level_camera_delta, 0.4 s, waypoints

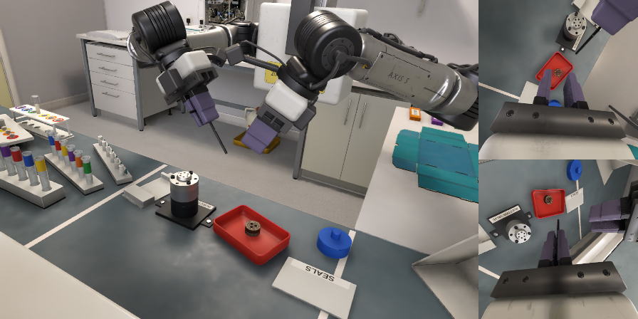R -47 197 545, 52 79 -33, 66 -62 -42, 3. L 42 204 475, -47 88 10, 22 1 98, 24. Base. Camera 414, 3 46 89, 100 -6 0

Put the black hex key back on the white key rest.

R505498505493492488497 L472497537508523522500 B500500500
